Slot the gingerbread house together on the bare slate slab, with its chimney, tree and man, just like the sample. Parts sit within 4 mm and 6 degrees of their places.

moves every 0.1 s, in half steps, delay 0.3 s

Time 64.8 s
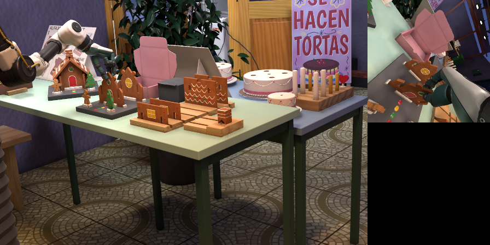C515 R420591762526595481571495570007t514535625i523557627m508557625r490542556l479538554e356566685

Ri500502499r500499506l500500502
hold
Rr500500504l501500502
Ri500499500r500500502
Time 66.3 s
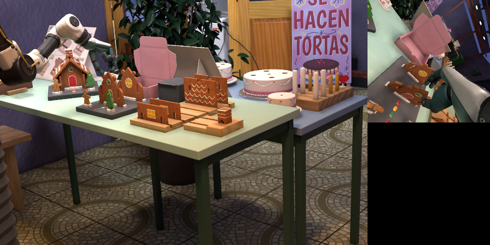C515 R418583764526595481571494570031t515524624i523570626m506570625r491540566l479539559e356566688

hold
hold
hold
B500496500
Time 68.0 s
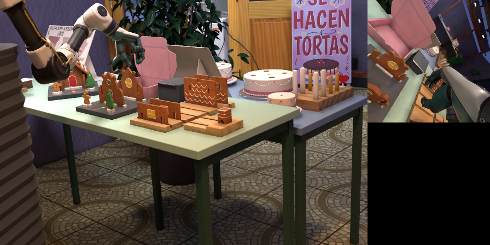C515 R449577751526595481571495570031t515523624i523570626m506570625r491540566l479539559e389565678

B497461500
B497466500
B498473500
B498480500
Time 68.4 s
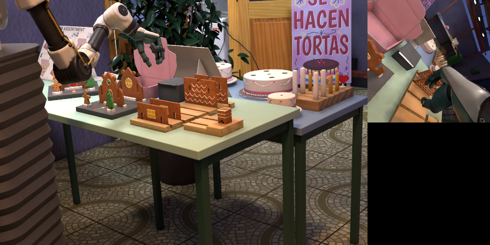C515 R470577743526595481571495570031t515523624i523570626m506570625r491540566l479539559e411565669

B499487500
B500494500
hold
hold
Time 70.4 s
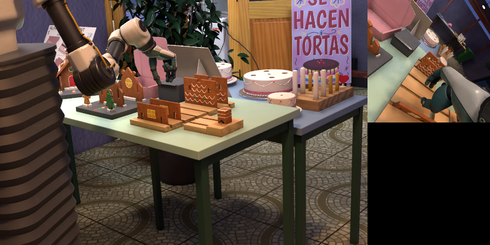C515 R475591719508600497570496571031t515523624i523570626m506570625r491540566l479539559e430563629

hold
R498498504
hold
hold
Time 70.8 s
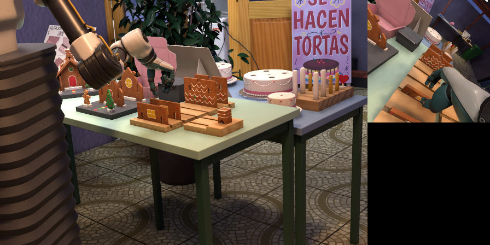C515 R472597710500600505570497571032t515523624i523570626m506570625r491540566l479539559e437554612

hold
hold
hold
R500498504
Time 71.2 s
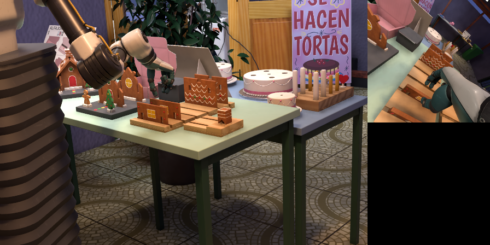C515 R472597710500600504570497571032t515523624i523570626m506570625r491540566l479539559e437554612

hold
hold
hold
R496524504t500505500i500494500m500496500
R496548504
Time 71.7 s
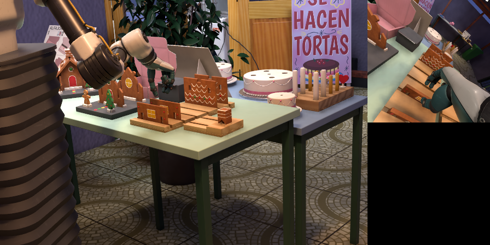C515 R472597710500600504570497571032t515523624i523570626m506570625r491540566l479539559e437554612

R496552504t500505500i500494500m500496500
R498536502t500504500i500494500m500496500
R498518502t500504500i500494500m500496500
Rt500504500i500494499m500496500
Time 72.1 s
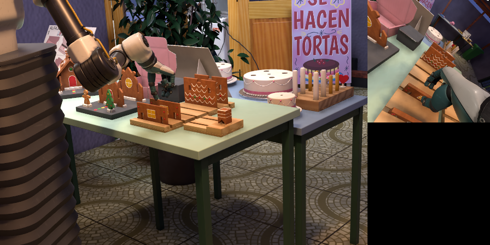C515 R472604711499600504570497571023t515528624i524565626m506566625r491540566l479539559e431559614

Rt500504500i500494499m500496500
Rt500504500i500495500m500496500
Rt500504500i500496500m500496500
Rt499500500i500497500m500496500
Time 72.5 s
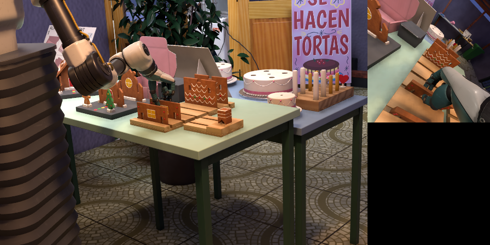C515 R472608711500600504570497571014t515532624i524559626m506562625r491540566l479539559e430559615

Rt500499500i500501500m500496500
Ri500501500m500495500
Rm500495500
Rt500503500i500498500m501500500
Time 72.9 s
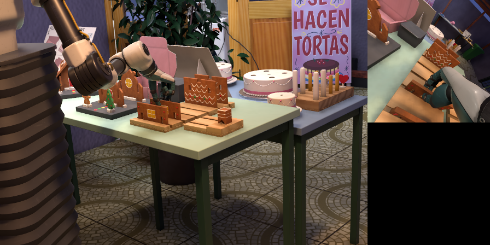C515 R472607711500600504570497571007t515534625i524555626m506557625r491540566l479539559e430559615

Rt501513496i499494498m500497498r500500499l500500499
Rt502522492i498490496m499493495r500500497l500500497
Rt503526489i497488494m499488493
Rr500500497l501501497
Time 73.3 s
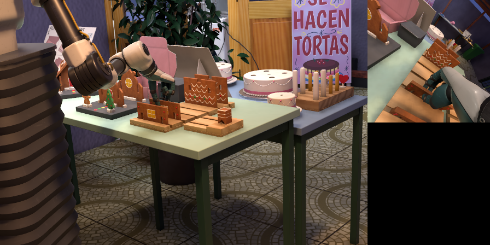C515 R472607711500600504570497571007t515533625i524555626m506554626r491540566l479539559e430559615

Ri497487495r500500497
Rl501501498
Rr499500497l500500498
hold
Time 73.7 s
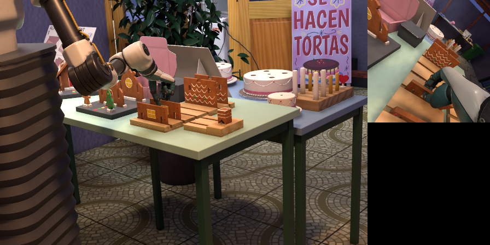C515 R472608711500600504570497571002t515537624i524554625m507554625r491540562l479540556e430560615

Rr500501497l500500498
hold
hold
Rr500500499l501498502
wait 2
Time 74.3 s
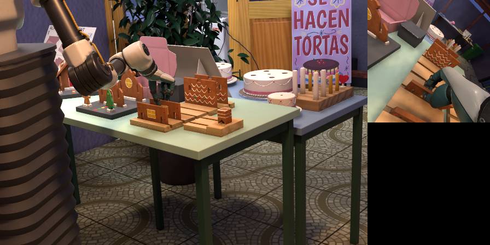C515 R472608711500600504570497571002t516536624i525553625m508554625r491541558l479540552e430560615

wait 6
R498488502
R498476502
R498464502
R500462500
R498474502
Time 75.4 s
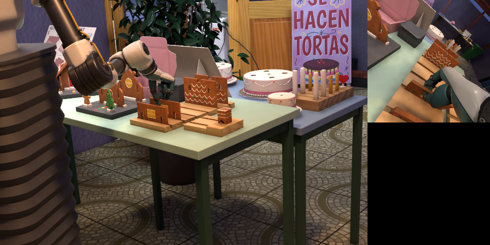C515 R472606711500600505570497571002t516536624i525553625m508554625r491541558l479538554e431559614

hold
R498496502
hold
hold
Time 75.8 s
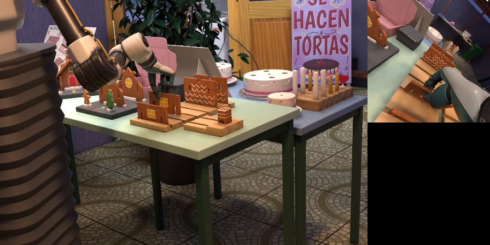C515 R472601711500600504570497571002t516536624i525553625m508554625r491541558l479538554e434557613

R486490516500484500500
R473482532502470500500
R467476543502462500500
R467476543500462500500
R465476543500462500500
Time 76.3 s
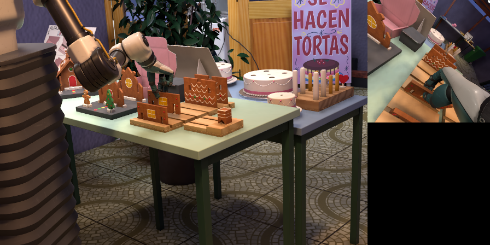C515 R471600713499600504565497576002t516536624i525553625m508554625r491541558l479538554e434557614

R465478541500464500500
R467478541500464500500
R467478539500464500500
R467476541502462500500
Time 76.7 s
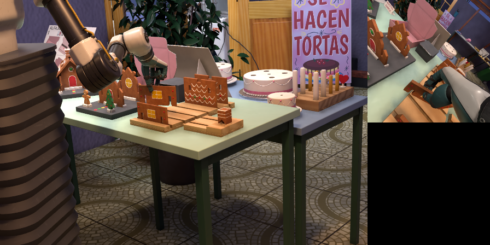C515 R464596721498600505542497591002t516536624i525553625m508554625r491541558l479538554e435559619

R467476541502462500500
R467478541500462500500
R467478539500464500500
R467478539500464500500
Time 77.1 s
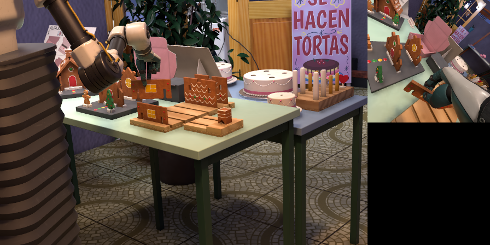C515 R458591729497600505517496598002t516536624i525553625m508554625r491541558l479538554e434561627

R467476541500464500500
R467476541500464500500
R467476541500464500500
R467478539502462500500
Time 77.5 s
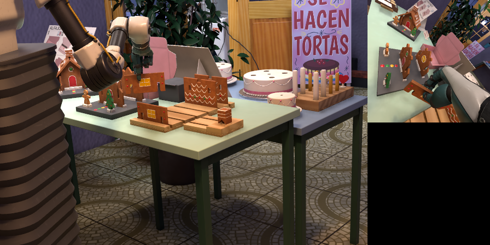C515 R451588737497600504491496600002t516536624i525553625m508554625r491541558l479538554e433563638

R465478539502462500500
R467478539500464500500
R465476541500464500500
R465476539500462500500
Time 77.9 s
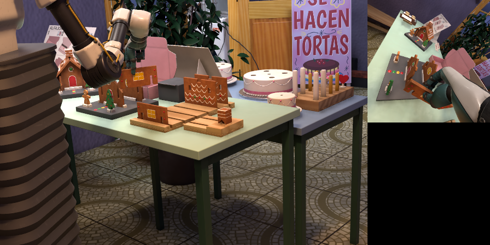C515 R445584746496600503465496594002t516536624i525553625m508554625r491541558l479538554e431563651

R467478537500464500500
R471486534500470500500
R478498526502476500500
R486502514502484500500
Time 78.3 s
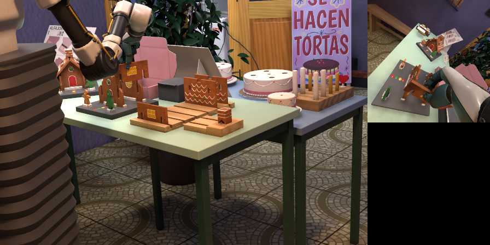C515 R438579755495600502440496580002t516536624i525553625m508554625r491541558l479538554e427561670

R492500504
R496496500
hold
hold
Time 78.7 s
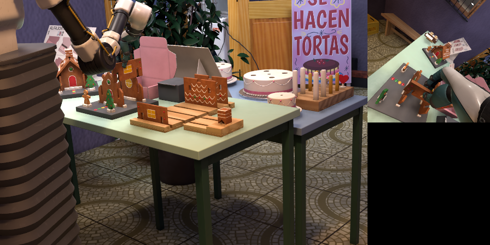C515 R435580759495600502430495571002t516536624i525553625m508554625r491541558l479538554e425559676

hold
hold
R498496498
R498496496
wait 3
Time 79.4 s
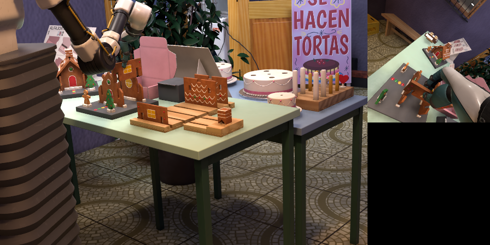C515 R435579759495600502430495572002t516536624i525553625m508554625r491541558l479538554e425559676

R496518498498500500500
R496538498498502500500
R496550498
R498546498
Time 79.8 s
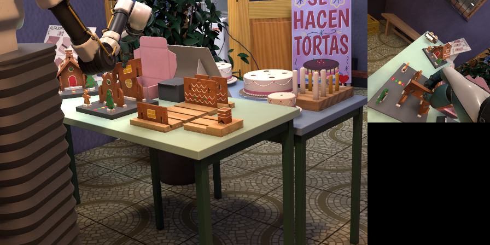C515 R435581758495600501430495572002t516536624i525553625m508554625r491541558l479538554e424559675

R498528498
R498510500
hold
hold
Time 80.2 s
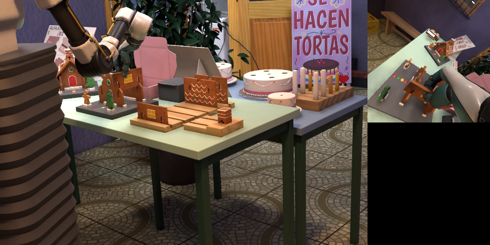C515 R435590758494600501431496572002t516536624i525553625m508554625r491541558l479538554e423561674

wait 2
R498500500
R498504500
R496506500
R496508500
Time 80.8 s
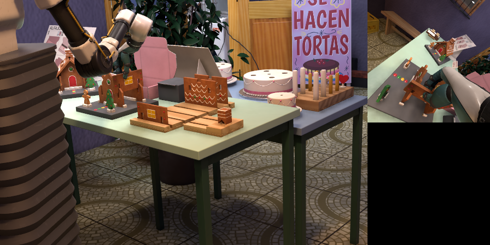C515 R435591758495600501431496572002t516536624i525553625m508554625r491541558l479538554e422561674

R498508498
R498508498502498498500
R498508498
R496508498500500500500
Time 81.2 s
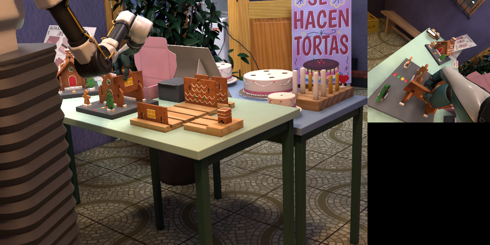C515 R435592759495600501431496572002t516536624i525553625m508554625r491541558l479538554e422561674

R498508498
R498510500
R498510500
R498508498
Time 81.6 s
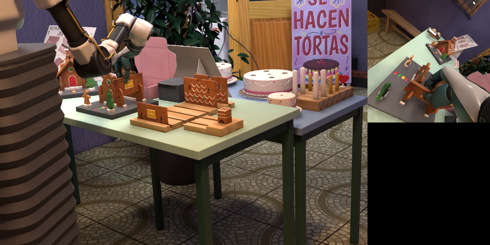C515 R435595759495600501431496572002t516536624i525553625m508554625r491541558l479538554e422561673

R498508498
R498508498
R498508500
R498508500
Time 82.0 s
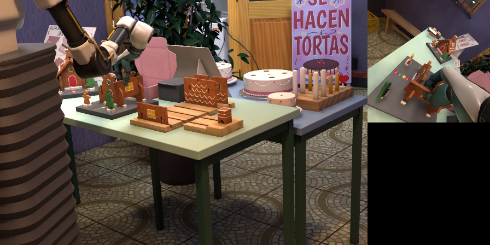C515 R435598759495600501431496572002t516536624i525553625m508554625r491541558l479538554e421562673

R496508500
R496508498
R498508498
R498508498
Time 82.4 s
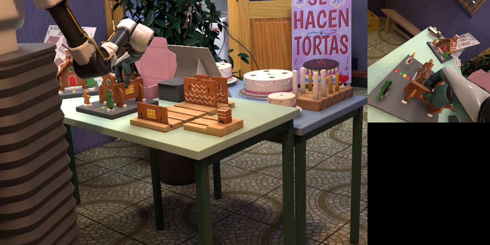C515 R435600759495600501431496572002t516536624i525553625m508554625r491541558l479538554e421562673

R498508500
R498510498
R498508498
R498508498
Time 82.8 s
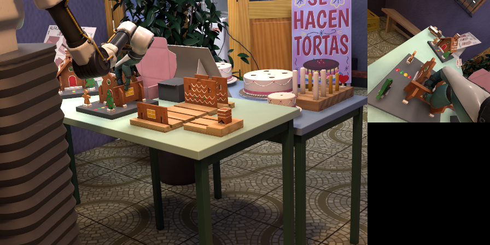C515 R435602759495600501431496572002t516536624i525553625m508554625r491541558l479538554e420562673

R498506500
hold
R498496498
hold
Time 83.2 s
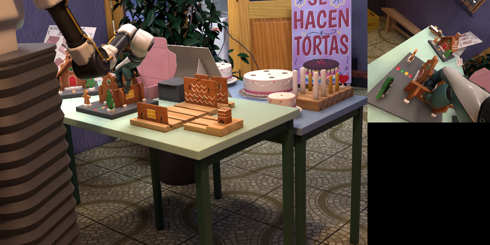C515 R435605759495600501431496572002t516536624i525553625m508554625r491541558l479538554e420562673

hold
hold
hold
hold
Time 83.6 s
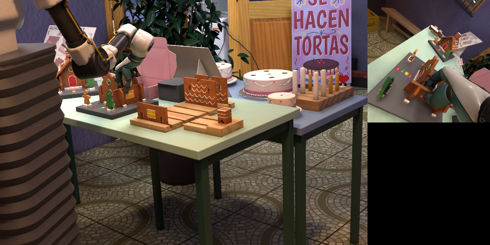C515 R435605759495600501431496572002t516536624i525553625m508554625r491541558l479538554e420562673

Rt501513496i498494498m499494497
Rt501500500i500499500m500499500
Rt500498500i500502500m500502500
R498498500t500496500i500504500m500504500
Rt500491499i500513499m500512499r500500502l500500501
Rt499489500i499513500m499512500r500499504l500500502
Rt499495500i499509500m499508500l500501504
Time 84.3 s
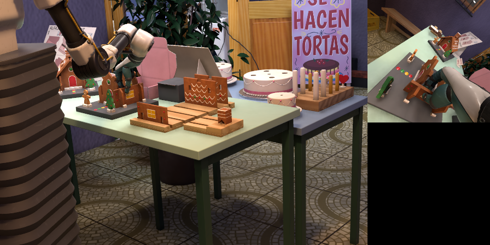C515 R435605759495600501431496572006t516534624i525555626m508556625r491541558l479538554e420562673

Ri499503500r499500505
Rl500501503
Rr500501503
Rr500500502
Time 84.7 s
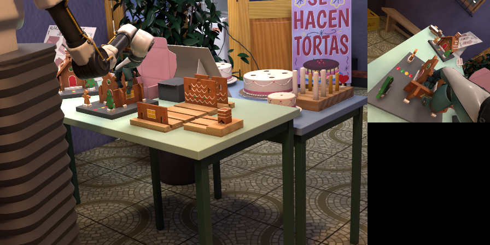C515 R435605759495600501431496572027t515525624i524568625m507568625r490540562l479539558e420562673

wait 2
R498466500t500497500i500503500m499503500
R498434500
R498404500t500498500i500502500
R498398494500502500500
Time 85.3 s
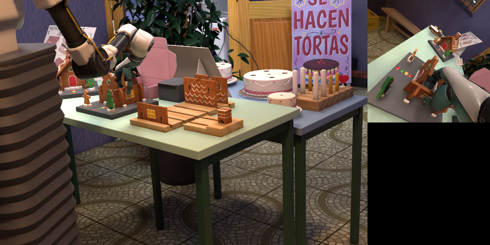C515 R435605759495600501431496572027t515526624i524568625m507568625r490540566l479539559e420562673

R506416480500512500500
R513450464498524502500
R519484452498534502500
R521502446500538502500
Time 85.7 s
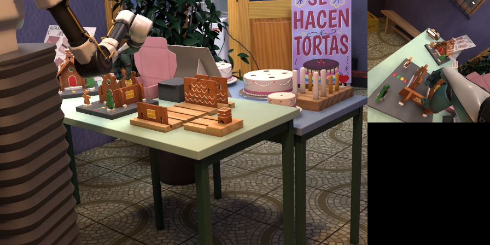C515 R435588759495600502431495572032t515523624i524570625m506571625r490540566l479539559e423561674

R521512444500540502500
R521512444500540502500
R521514446500540502500
R523514446500540502500
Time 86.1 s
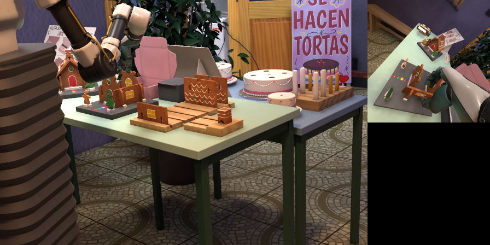C515 R439583750495600502448495585032t515523624i524570625m506571625r490540566l479539559e427563661

R523514444498540502500
R523512444498538502500
R523512446500540500500
R523514448500540500500
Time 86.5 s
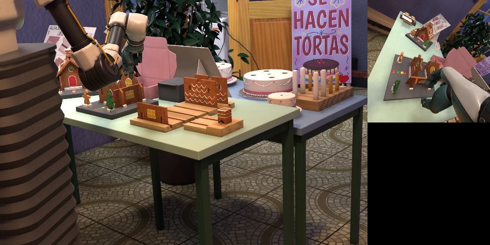C515 R444586739494600504474495597032t515523624i524570625m506571625r490540566l479539559e431564643

R521514446498540502500
R523514446498540502500
R523512448500538500500
R523514446500540500500
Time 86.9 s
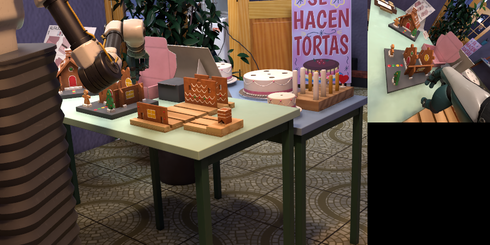C515 R449589728494600505503495600032t515523624i524570625m506571625r490540566l479539559e434561626

R521514446498540502500
R521514448498540502500
R523512448498540502500
R523512448500540502500
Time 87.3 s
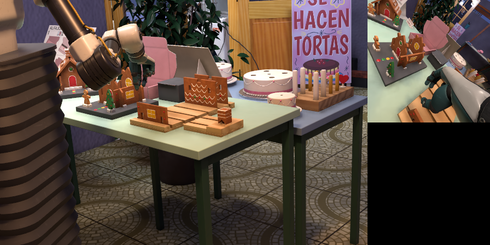C515 R454592716495600507530495595032t515523624i524570625m506571625r490540566l479539559e436555611

R523514450500538500500
R521514454498536500500
R512508470498524500500
R504502488
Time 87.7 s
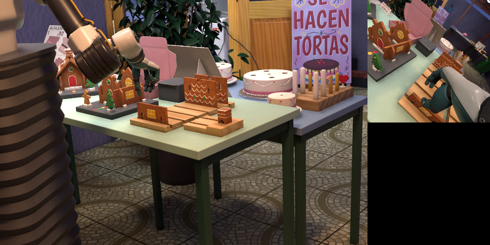C515 R459595705495600508556497583032t515523624i524570625m506571625r490540566l479539559e438547601

R500500500500502500500
hold
hold
R498498502498500500500
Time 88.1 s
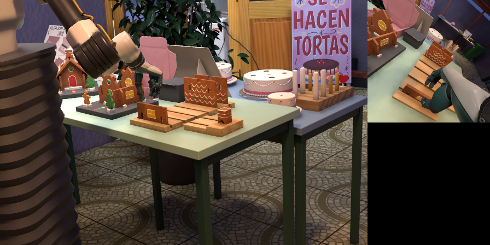C515 R462597698496600508569497572032t515523624i524570625m506571625r490540566l479539559e439543596

hold
hold
hold
hold
R498498504
